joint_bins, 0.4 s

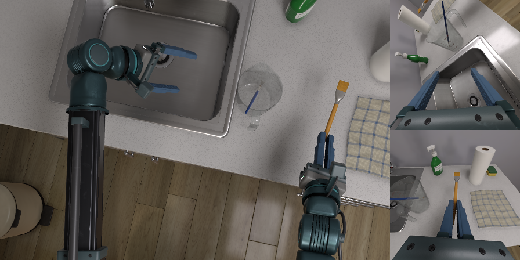R joints 15 28 36 -11 -36 -162, 677 -369 919, 75 -32 -58, -44 -90 -6, 7. L joints -6 187 226 45 -85 46, 863 -80 889, 1 -71 -70, -66 52 -53, 80. Torso joints 568. Camera 588 -87 1869, 14 -1 -99, -10 -99 -1

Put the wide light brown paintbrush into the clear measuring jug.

136 126 126 195 137 118 1 128 128 128 128 128 128 255 128
